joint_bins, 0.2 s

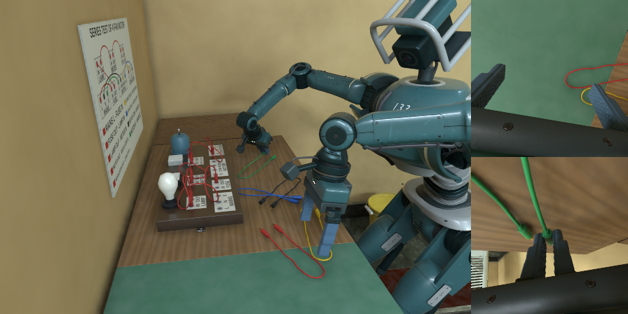R joints 108 51 -130 91 90 -101 -12, 405 -429 36, -39 -49 -78, 74 -67 4, 11. L joints -25 121 27 108 -69 71 -149, 444 358 174, 18 0 -98, 0 -100 0, 110. Torso joints 320. Base. Camera 641 956 595, -8 -92 -38, -99 10 -5

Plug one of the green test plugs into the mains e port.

136 126 137 141 127 129 158 0 128 128 128 128 128 128 128 255 128 128 128 128
